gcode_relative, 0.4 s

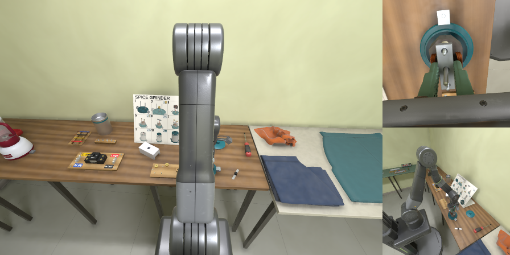R 439 -58 93, 1 1 -100, -100 1 -1, 21. Base. Camera -84 3 738, 76 3 -64, 4 -100 0

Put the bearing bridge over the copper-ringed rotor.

G91 G1 X0.0 Y0.0 Z0.0 A0.0 B0.0 C0.0 S35.9
